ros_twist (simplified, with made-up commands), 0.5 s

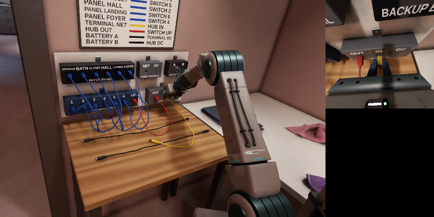R 306 -711 110, 40 -57 -72, -83 -56 -1, 14. Base. Camera 303 333 555, 2 -89 -45, -99 -8 11

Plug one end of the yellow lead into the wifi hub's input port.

twist: {linear: {x: 0.014, y: -0.021, z: 0.001}, angular: {x: 0.00, y: 0.00, z: 0.00}}
gripper: {position: 0.000}
cmd_vel: {linear: {x: 0.000, y: 0.000}, angular: {z: 0.000}}
